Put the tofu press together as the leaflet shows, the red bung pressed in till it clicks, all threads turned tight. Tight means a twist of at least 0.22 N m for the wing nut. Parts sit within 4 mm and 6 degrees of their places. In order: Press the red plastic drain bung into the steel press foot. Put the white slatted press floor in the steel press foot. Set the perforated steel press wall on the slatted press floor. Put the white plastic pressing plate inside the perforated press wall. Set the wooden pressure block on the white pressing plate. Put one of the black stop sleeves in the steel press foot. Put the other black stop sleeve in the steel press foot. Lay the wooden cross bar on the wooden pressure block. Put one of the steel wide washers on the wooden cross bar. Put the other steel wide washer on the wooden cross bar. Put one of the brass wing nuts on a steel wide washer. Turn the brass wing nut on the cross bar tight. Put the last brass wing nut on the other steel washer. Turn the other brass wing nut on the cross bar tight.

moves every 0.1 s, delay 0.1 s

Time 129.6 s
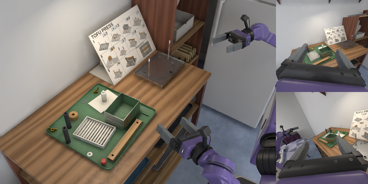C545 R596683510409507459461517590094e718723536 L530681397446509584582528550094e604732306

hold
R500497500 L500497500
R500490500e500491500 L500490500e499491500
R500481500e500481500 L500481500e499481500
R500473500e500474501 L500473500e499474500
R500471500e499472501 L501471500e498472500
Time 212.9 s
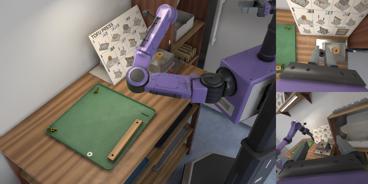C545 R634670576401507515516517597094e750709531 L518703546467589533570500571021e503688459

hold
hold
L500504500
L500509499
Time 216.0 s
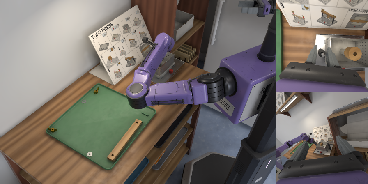C545 R634670576401507515516517597094e750709531 L518739546467589532571501571032e504703452

L501441498499515499500
L499445489498520499500e498482489
L496459477497522500500e499486474
L492482461497522500500e501485447
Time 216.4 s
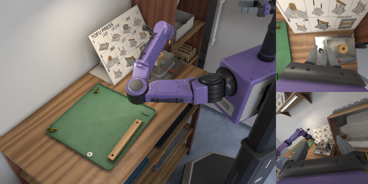C545 R634670576401507515516517597094e750710531 L518720545472589536580501560032e503696451

L488503448498522500500
L486517440498521499500
L486523437498520499506
L486525437498520499500
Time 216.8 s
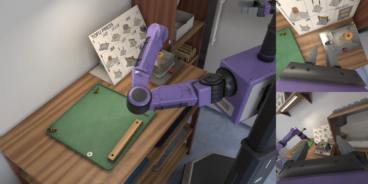C545 R633670576401507515516517597094e750710531 L514718530482590539593502537032e505691430

L486525437497520499500
L486525437497520499500e550473435
L486525437498520499500
L486525437498520499500
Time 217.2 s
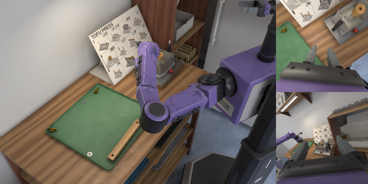C545 R634670576401507515516517597094e750710531 L508728506493592540599503511038e524680398

L486525437498520500500
L486525437498520500500
L486525437497520500500
L485525437497520500500e532491484
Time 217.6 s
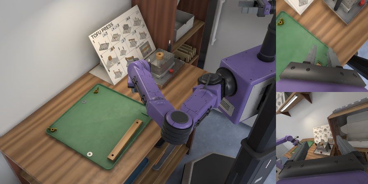C545 R634670576401507515516517597094e750710531 L504735487502592539599502490038e536678389

L485525436497520499500e526491489
L485525436497520499500e521491492
L486525437497520500500e516492495
L487522443497518500500
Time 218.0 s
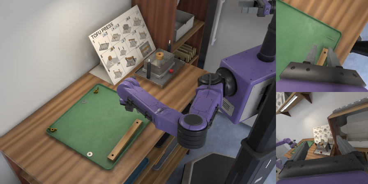C545 R634670576401507515516517597094e750710531 L498745462512593534594501465038e548674383

L489519452498515500500
L493512469498510500500
hold
L499502495499502500500
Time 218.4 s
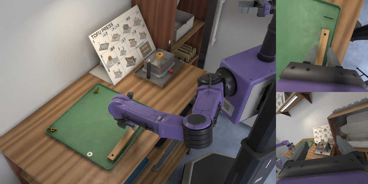C545 R633670575401507515516517597094e750710531 L495751447517594531587501450038e549673383

hold
L500500500
hold
L500507501
L500520501
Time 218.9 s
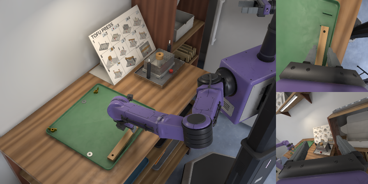C545 R634670576401507515516517597094e750710531 L494751447517594530586500449038e549673383

L500528502
L500528501
L500520500
L500511500
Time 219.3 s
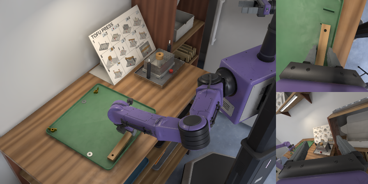C545 R634670576401507515516517597094e750710531 L494759447518594530586500449038e547676383

hold
hold
L500500500500501500500
L500500500500501500462
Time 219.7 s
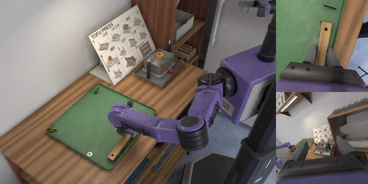C545 R634670576401507515516517597094e750710531 L494761447517594530586500449038e546677383

hold
hold
hold
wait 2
L500483500e504492500
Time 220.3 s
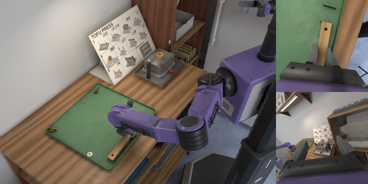C545 R634670576401507515516517597094e750710531 L494761447518594530586500448029e546677383

L501468502e507488500
L506458514
L511460529500501500500
L517468546
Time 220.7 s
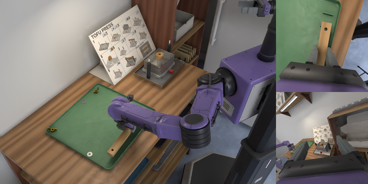C545 R633670575401507515516517597094e750709531 L495751450517594530586500449029e548674383

L519476556
L521481560500501500500e474504512
L522482561e469505516
L523482562501502500500e465508519
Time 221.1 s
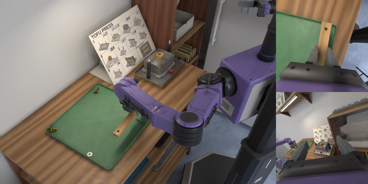C545 R633670576401507515516517597094e750710531 L502743468518594529585500447029e542674385

L523481562e461510525
L522482562501502500500
L522482562
L522482562
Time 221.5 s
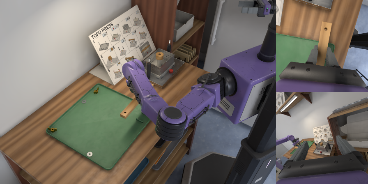C545 R634670576401507515516517597094e750709531 L510737489518594528584500446029e530677393

L523482562501501500500
L523482562
L522482562501501500500
L522482562501501500500
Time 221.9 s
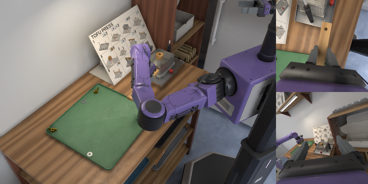C545 R634670576401507515516517597094e750709531 L518731510519594528583500445029e515684409

L522482563501501500500
L523482562500502500500e479523574
L523481562
L523482562
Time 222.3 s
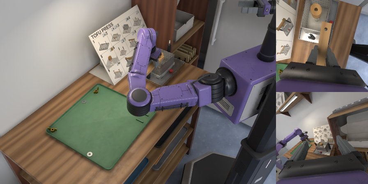C545 R633670576401507515516517597094e750709531 L525724532519594528582500443029e504692432

L522482562501501501500
L522482562
L522482562501501501500
L522485562501501500500
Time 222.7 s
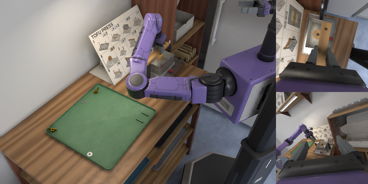C545 R633670576401507515516517597094e750709531 L533718553520594527582500442029e503695458

L521491559501501500500
L516506545501501500500
L510520528
L503521513
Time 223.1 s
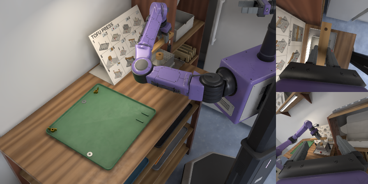C545 R634670576401507515516517597094e750709531 L540717571520594527581500441029e509692478

hold
hold
hold
hold
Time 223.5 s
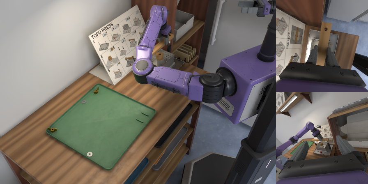C545 R633670576401507515516517597094e750709531 L540721573520594528581500441029e510695480

L501505500
L501511499500501501500e501509501
L501513499e501509501
L500511500
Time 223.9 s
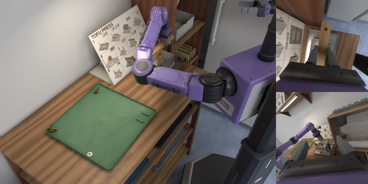C545 R634670576401507515516517597094e750710531 L541723573520594528581501441029e510696480

L500507500
hold
hold
hold
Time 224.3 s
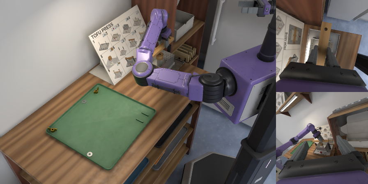C545 R634670576401507515516517597094e750709531 L541726573520594528580501440029e510698480

L500509500
L500518500
L500523500
L500520500
L500513499
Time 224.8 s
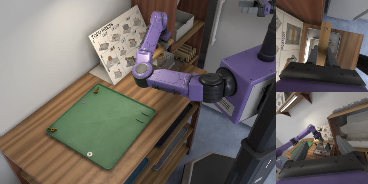C545 R634670576401507515516517597094e750710531 L541731573520594528580501440029e510700479

L500506500500500500513
hold
hold
hold
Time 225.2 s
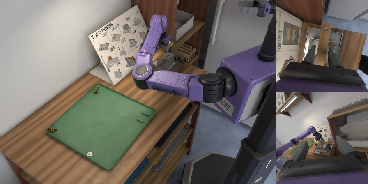C545 R634670576401507515516517597094e750709531 L541734573520594528580501440042e510701479

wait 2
L500484499500499500500
L498470498500497500500
L489464493502490500500
L477472485503484500500
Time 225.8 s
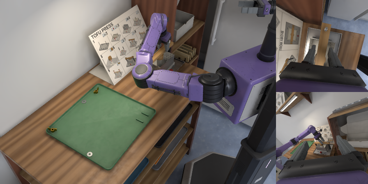C545 R633670576401507515516517597094e750709531 L540730573519594528581501441042e510699479

L462486476504479500500
L452497469504477500500e486504455
L446505466504477501500e488508450
L445507464503477501496
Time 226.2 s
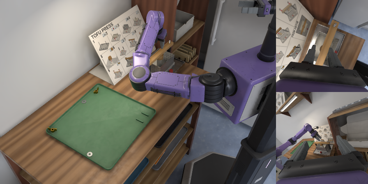C545 R634670576401507515516517597094e750710531 L530723567512593535592503460042e506698469

L445508464503477501500
L445508463503477501500
L445508463504477501500
L445508463504477501500
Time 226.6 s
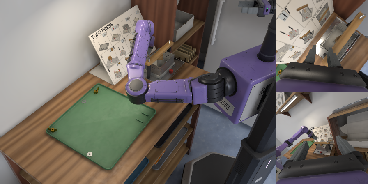C545 R634670576401507515516517597094e750710531 L511726555501591541599505487038e503699451

L445508463504477501500
L445507463504477501500
L444507462503477501500
L444508462503477501500
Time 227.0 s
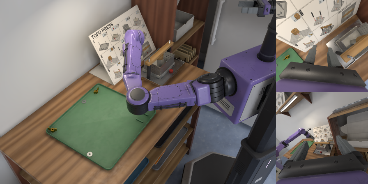C545 R634670576401507515516517597094e750710531 L492728542488589544599506515038e504696435

L444508462504477501500
L444508462504477501500
L445508462504477501500
L445508461504477501500
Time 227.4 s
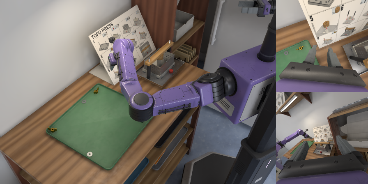C545 R634670576401507515516517597094e750710531 L473731529476587543591505541038e507691424

L445507461504477501500
L445507461504477501500
L445508461504477501500
L446511461503478501500
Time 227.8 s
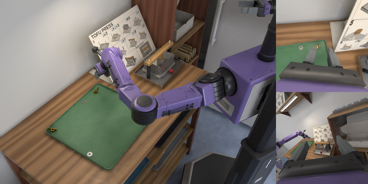C545 R634670576401507515516517597094e750709531 L454734516464585539577503564038e509689419

L449520464503479501500
L456531468503482501500
L470539479502487501500
L484540488
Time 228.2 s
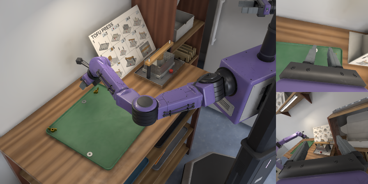C545 R634670575401507515516517597094e750709531 L436740504454583532558500581038e509689418

L494529495500497501500
hold
hold
L501501500500500500500
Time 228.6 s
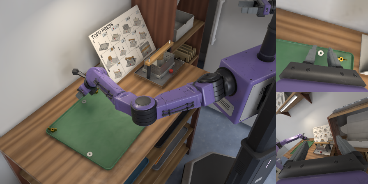C545 R633670576401507515516517597094e750709531 L431751501452582530553500585038e509690419

hold
hold
L501514501
L502526501
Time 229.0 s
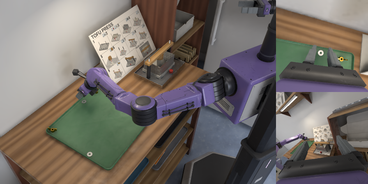C545 R633670576401507515516517597094e750709531 L431751501452582530553500585038e509690419

L502531501
L501526501
L500515500
hold
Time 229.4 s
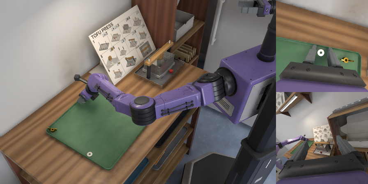C545 R633670576401507515516517597094e750709531 L432760501452582530553500585038e508692420

hold
L500501500
hold
L500501500500500500481
hold
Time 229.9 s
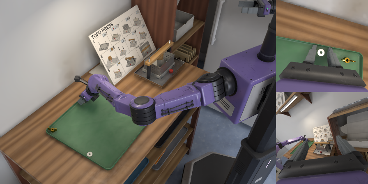C545 R634670576401507515516517597094e750709531 L432761501452582530553500585038e508692421

hold
hold
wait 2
L500501500500500499519
hold
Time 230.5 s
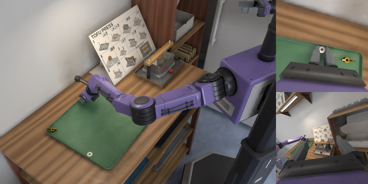C545 R634670576401507515516517597094e750709531 L432761501452582530553500585019e508692421

hold
L499501500500500500500
L499497500499500498500
L499490499496500495500
L500486500494500490500
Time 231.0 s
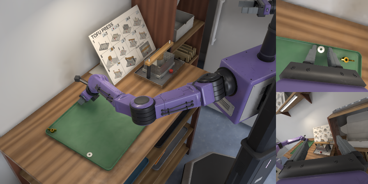C545 R634670576401507515516517597094e750710531 L432761501453583529553500585038e508692421

L501486499491501486500
L502490499489501482500
L502492500488501480500e490514537
L502493500487501480500
